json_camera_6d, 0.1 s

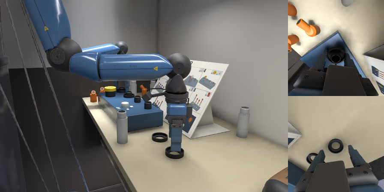R 94 135 635, 0 97 24, -6 24 -97, 78. L -124 -37 1162, -1 97 24, 94 9 -32, 57. Base. Camera 330, 1 -97 -24
{"right": {"position": [0.094, 0.135, 0.635], "rotation": [0.998, 0.015, -0.056, -0.058, 0.243, -0.968], "gripper": 0.078}, "left": {"position": [-0.124, -0.037, 1.162], "rotation": [0.328, -0.221, 0.918, 0.945, 0.085, -0.317], "gripper": 0.057}, "base": [0.000, 0.000, 0.000]}

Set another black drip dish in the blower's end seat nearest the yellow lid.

{"right": {"position": [0.094, 0.135, 0.635], "rotation": [0.998, 0.015, -0.056, -0.058, 0.243, -0.968], "gripper": 0.078}, "left": {"position": [-0.124, -0.033, 1.163], "rotation": [0.328, -0.222, 0.918, 0.945, 0.084, -0.317], "gripper": 0.053}, "base": [0.000, 0.000, 0.000]}
